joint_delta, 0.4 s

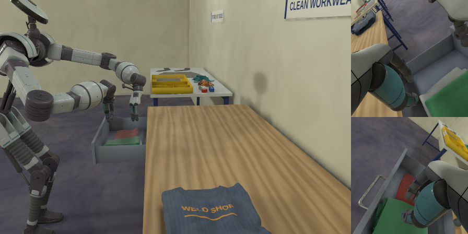R joints 73 51 -66 117 86 -59 -35, 545 -72 855, -1 5 -100, 1 100 5, 27, tips 21 34 153, 30 81 154, 6 82 154. L joints 100 29 -93 87 102 -49 -42, 711 -66 852, 0 -2 -100, 1 100 -2, 27, tips 22 -35 153, 30 -82 155, 6 -82 154. Torso joints 467. Base. Camera 870 -1947 1417, 5 96 -29, 100 -6 0

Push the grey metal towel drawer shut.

R509498501506495489511499t500500500i500501500m500500500 L500505508502508497495500t499500500m500499500 B500500500
